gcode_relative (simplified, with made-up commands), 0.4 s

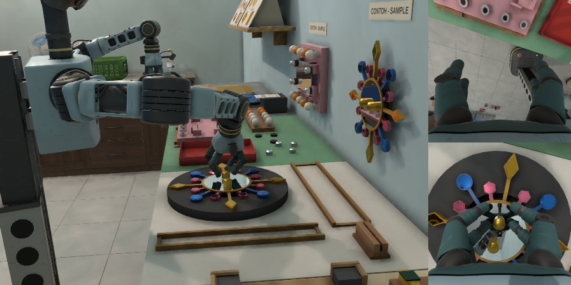R 450 -169 65, 2 41 -91, 100 -5 0, 33, tips 19 -24 131, 19 25 131, -19 24 131, -19 -24 131. L 383 394 227, 0 0 -100, 0 -100 0, 112, tips 19 66 131, 19 -66 131, -19 -66 131, -19 66 131. Base. Camera 53 -1240 488, 31 90 -29, 94 -34 -4

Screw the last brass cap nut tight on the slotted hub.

T1 G91 G1 X-3.2 Y-1.1 Z-0.4 A0.3 B-0.2 C14.3 S16.9
T1 M100 (thumb) 0.0 4.4 0.0
T1 M100 (index) 0.0 -5.4 0.0
T1 M100 (middle) 0.0 -5.4 0.0
T1 M100 (ring) 0.0 4.8 0.0
T2 G91 G1 X0.4 Y-0.1 Z-0.1
